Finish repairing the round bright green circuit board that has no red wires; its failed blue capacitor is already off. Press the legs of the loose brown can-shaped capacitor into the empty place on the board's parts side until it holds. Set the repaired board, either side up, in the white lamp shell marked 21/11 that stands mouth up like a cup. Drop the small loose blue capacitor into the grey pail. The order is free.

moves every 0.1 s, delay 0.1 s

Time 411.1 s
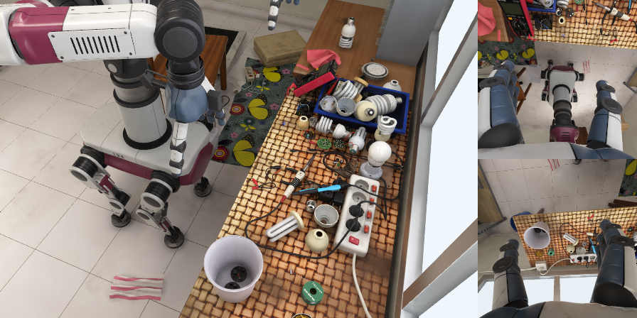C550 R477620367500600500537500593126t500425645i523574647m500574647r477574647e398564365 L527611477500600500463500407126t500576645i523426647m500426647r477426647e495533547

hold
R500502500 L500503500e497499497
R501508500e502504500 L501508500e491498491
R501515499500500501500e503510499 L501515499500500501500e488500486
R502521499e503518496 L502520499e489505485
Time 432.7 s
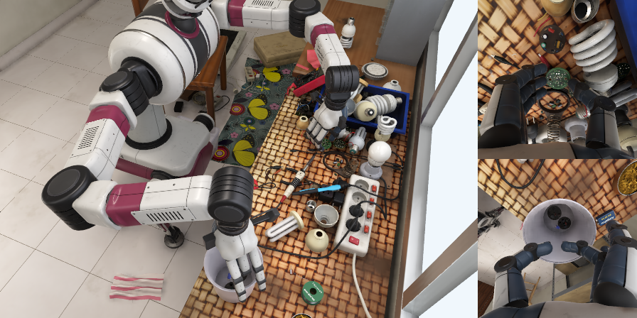C550 R495672331500600500547500412014t500483629i523584642m500515630r477585641e421638346 L566698440500600500590500543034t500527645i523475646m500475646r477475646e551639518

R502499500500508500500i500510493r500510492 Lt500496500i500504500m500504500r500504500
R503498501500513500500i500508494 L500501500t500495500i500505500m500500501r500505500
R504498501500516500500
R504498500500518500500i500504497r500503498 Lt500499500i500499500m500501500r500499500
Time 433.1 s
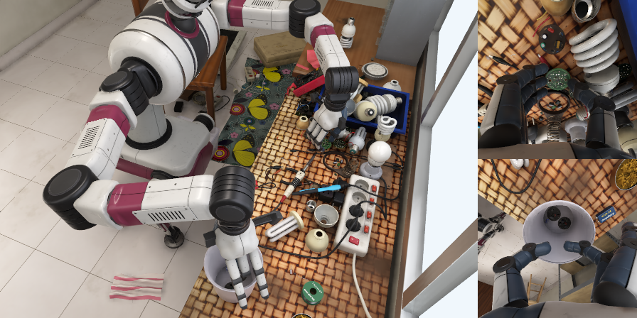C550 R496672331500600500537500407018t500481629i523599632m500517630r477600631e422638346 L566699440500600500590500543032t500525645i523478647m500476647r477478646e551639518

R504498500500519500500 Lt500495498i500501499m500505498r500501499
R504498501500520500500
R504497501500519500500 Lt500494498i500503499m500505499r500503499
R504497500500519500500 Lt500495499
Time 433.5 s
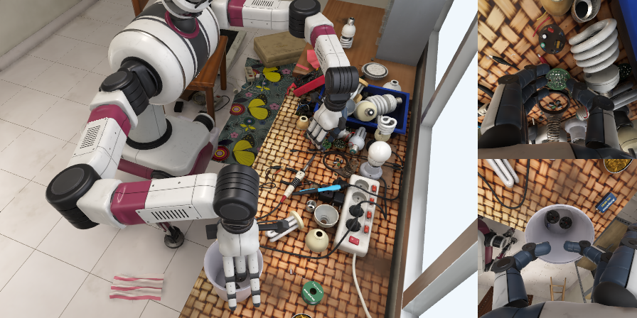C550 R498671332500600500510500400018t500481629i523603629m500517630r477603629e423637346 L566698440500600500590500543028t500523644i523479646m500477646r477479646e551639518

R504498500500519500500 L500500500t500496499i500502500m500504500r500502500
R504498501500519500500 L500493500t500495499i500502500r500502500
R504497501500519500500 L500483500t500494499
R504497501500519500500 L500473500i500502500m500505499r500502500
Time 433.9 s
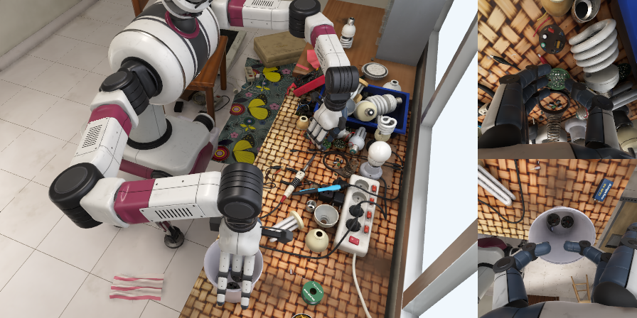C550 R500670332500600500481500402018t500481629i523603629m500517630r477603629e425636346 L566698440500600501590500543025t500520644i523482646m500477647r477482646e551638518

R503497500500519500500 L499468500t500494498m500506498
R504498500500519500500 L498466501t500493498i500502500m500507498r500502500e497484501
R504499501500519500500 L496466502t500493497i500502499r500502499e497485501
R504499501500519500500 L495466502t500492497m500508498e497485501
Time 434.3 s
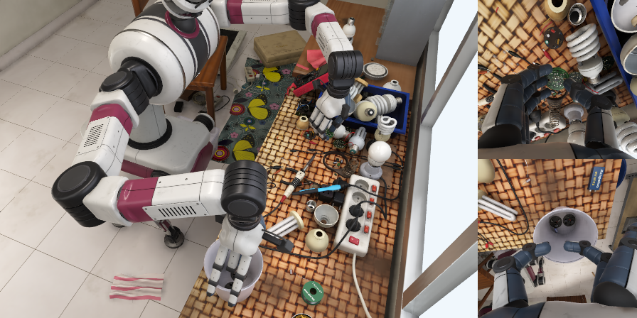C550 R501669332500600500455501411018t500481629i523603629m500517630r477603629e427635346 L566685440500600500590500543025t500519644i523484645m500476647r477484645e550632518

R504500501500519500500 L495466501t500494498m500508498e496484500
R505500501500519500500 L496466501500500500500t500495498i500499500m500508498r500499500e495482499
R505500501500519500500 L496467502m500507498e495483499
R504500500500519500500 L496473502t500496499e496488498
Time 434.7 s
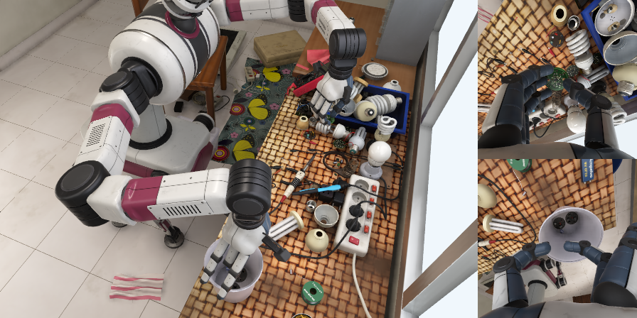C550 R503669332500600500431501427018t500481629i523603629m500517630r477603629e428635346 L564670441500600500590500543024t500518643i523485645m500476647r477484645e548625518

R505501500500519500500 L497481501
R505501501500519500500 L499489500
R504500501500519500500e505503500
R504500501500519500500 L500500500
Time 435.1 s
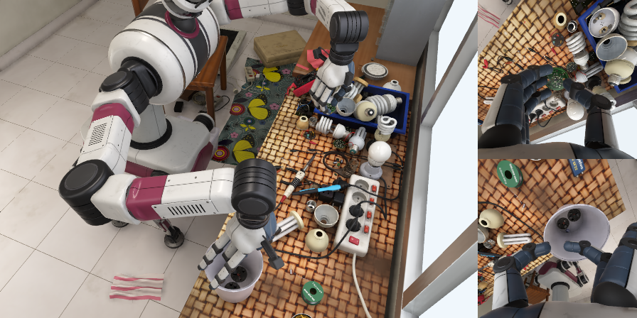C550 R505669333500600500414500450018t500481629i523603629m500517630r477603629e430634347 L562661441500600500590500543024t500518644i523484645m500476647r477484645e547620517

R505501500500520500500
R505500501500520500500
R505500501500519500500
R505501501500519500500
